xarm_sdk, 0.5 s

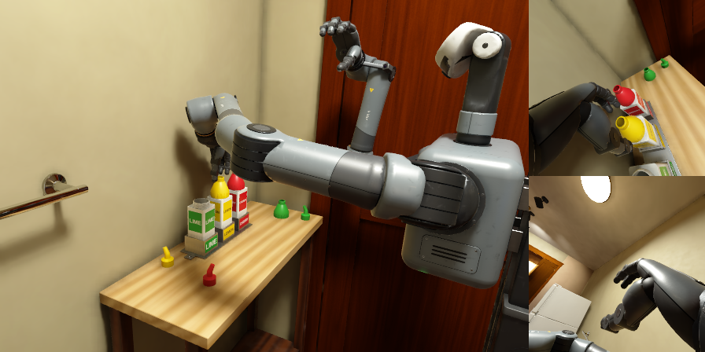R 367 -40 573, -4 95 -32, 12 32 94, 68, tips 17 4 124, 27 89 125, 6 89 125, -16 89 121. L 688 10 212, 1 0 -100, -35 94 0, 67, tips 17 -5 124, 27 -88 125, 6 -89 125, -16 -88 121. Base. Camera 18 837 521, 51 -82 -28, -84 -54 4
right.set_servo_cartesian([367.2, -39.8, 572.6, 108.8, -7.1, -179.9])
right.set_gripper_position(605)
right.move_thumb(16.7, 4.3, 123.6)
right.move_index(27.4, 88.9, 124.7)
right.move_middle(5.6, 89.3, 124.8)
right.move_ring(-16.3, 88.7, 121.2)
left.set_servo_cartesian([687.8, 10.4, 212.4, -179.8, 0.3, -159.6])
left.set_gripper_position(590)
left.move_thumb(16.7, -5.2, 123.8)
left.move_index(27.3, -88.2, 124.9)
left.move_middle(5.6, -88.6, 124.7)
left.move_ring(-16.3, -87.9, 121.1)
base.move(0.0, 0.0, 0.0)

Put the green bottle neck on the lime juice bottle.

right.set_servo_cartesian([367.5, -40.0, 572.5, 108.8, -7.1, -179.9])
right.set_gripper_position(610)
right.move_thumb(16.9, 3.8, 123.6)
right.move_index(27.8, 88.3, 124.7)
right.move_middle(5.6, 89.0, 124.8)
right.move_ring(-16.8, 88.8, 121.2)
left.set_servo_cartesian([687.8, 9.9, 236.3, -180.2, -0.1, -159.5])
left.set_gripper_position(587)
left.move_thumb(17.3, -5.5, 123.9)
left.move_index(27.4, -87.8, 124.9)
left.move_middle(5.6, -89.2, 124.7)
left.move_ring(-16.2, -88.1, 121.2)
base.move(-0.1, 0.0, 0.0)
